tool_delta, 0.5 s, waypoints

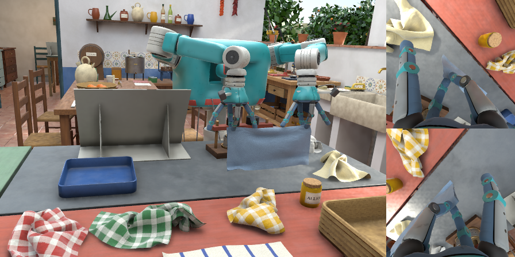R 135 263 1002, 1 100 -6, -24 6 97, 0, tips 0 -5 123, 75 0 122, 0 5 126, -76 0 122. L 384 260 1060, 5 99 -16, 24 -17 -96, 0, tips 0 4 125, 85 0 117, 0 -9 126, -83 0 119. Base. Camera 452, 1 26 96, 100 -4 0

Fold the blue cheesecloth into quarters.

R500500500t500530473i500500500m500456454r500500500 L500499500t500466471i501500500m500543455r498500499 B500500500
